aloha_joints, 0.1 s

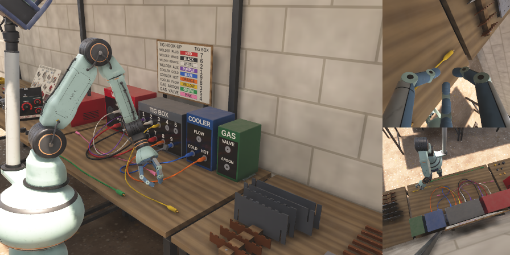R joints 13 21 135 102 -38 31, 304 -236 99, -3 -64 -77, -86 -37 34, 28, tips 0 -22 146, 20 11 146, -19 11 146. Torso joints 276. Base. Camera -507 -1253 782, 66 67 -33, 71 -70 1
[0.223, 0.362, 2.356, 1.773, -0.667, 0.539, 0.20, 0.000, -0.022, 0.146, 0.020, 0.011, 0.146, -0.019, 0.011, 0.146, 0.276, 0.000, 0.000, 0.000]

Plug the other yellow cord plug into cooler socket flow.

[0.279, 0.431, 2.341, 1.699, -0.630, 0.615, 0.20, 0.000, -0.023, 0.146, 0.020, 0.012, 0.146, -0.019, 0.011, 0.146, 0.276, 0.000, 0.000, 0.000]
